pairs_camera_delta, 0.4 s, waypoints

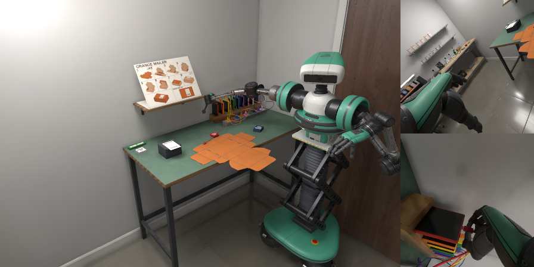R 131 -260 2320, 73 11 68, -58 -42 70, 0, tips 16 38 105, 18 59 107, 7 45 63, -10 43 56, -22 42 51. L 622 91 1261, -23 90 38, 97 16 20, 96, tips 15 12 123, 21 -106 124, 4 -106 125, -13 -107 122, -28 -104 102. Base. Camera 1763, -4 -91 -42

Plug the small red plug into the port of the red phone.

R: position x=+0 y=+10 z=+3 rotation rx=+0.2 ry=+0.8 rz=+0.2 thumb thumb_x=+6 thumb_y=+23 thumb_z=-17 index index_x=+6 index_y=-24 index_z=-18 middle middle_x=+0 middle_y=+0 middle_z=+0 ring ring_x=+0 ring_y=+0 ring_z=+0 little little_x=+0 little_y=+0 little_z=+0 | L: position x=-2 y=-1 z=+1 rotation rx=-0.1 ry=+0.0 rz=-0.1 | base forward=+0 left=+0 turn_left=+0.0
